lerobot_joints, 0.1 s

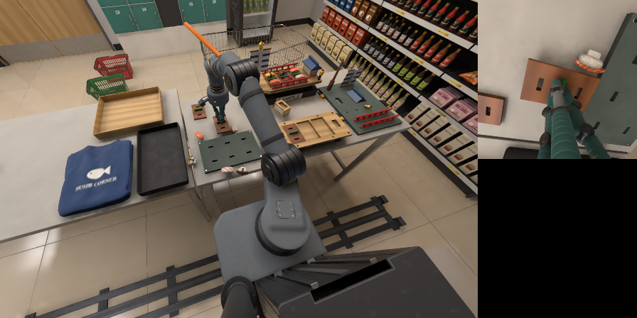R joints 19 -30 56 63 -20 71 22, 681 39 40, 1 1 -100, -52 -85 -1, 14. Torso joints 724. Base. Camera 6 148 727, 50 -16 -85, -30 -95 0
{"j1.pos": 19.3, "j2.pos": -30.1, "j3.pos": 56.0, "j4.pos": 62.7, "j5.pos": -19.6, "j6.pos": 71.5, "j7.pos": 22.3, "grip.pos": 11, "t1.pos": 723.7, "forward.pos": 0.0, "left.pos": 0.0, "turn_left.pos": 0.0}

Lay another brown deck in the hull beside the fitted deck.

{"j1.pos": 19.2, "j2.pos": -29.9, "j3.pos": 56.0, "j4.pos": 62.5, "j5.pos": -19.7, "j6.pos": 71.9, "j7.pos": 22.2, "grip.pos": 0, "t1.pos": 723.7, "forward.pos": 0.0, "left.pos": 0.1, "turn_left.pos": 0.0}
